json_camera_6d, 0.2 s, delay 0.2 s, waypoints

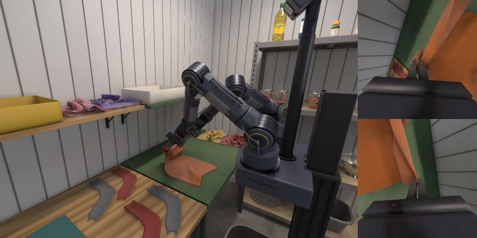R 38 131 1193, -62 65 44, -55 -76 36, 4. L -65 170 1051, -53 64 55, 78 62 3, 6. Base. Camera 585, 1 -96 -27
{"right": {"position": [0.038, 0.131, 1.193], "rotation": [-0.563, 0.017, -0.826, -0.546, -0.758, 0.357], "gripper": 0.004}, "left": {"position": [-0.065, 0.170, 1.051], "rotation": [0.320, -0.450, 0.834, 0.783, 0.621, 0.035], "gripper": 0.006}, "base": [0.000, 0.000, 0.000]}

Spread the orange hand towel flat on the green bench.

{"right": {"position": [0.017, 0.151, 1.214], "rotation": [-0.568, 0.060, -0.821, -0.550, -0.770, 0.324], "gripper": 0.006}, "left": {"position": [-0.087, 0.190, 1.071], "rotation": [0.319, -0.442, 0.838, 0.797, 0.604, 0.016], "gripper": 0.006}, "base": [0.000, 0.000, 0.000]}
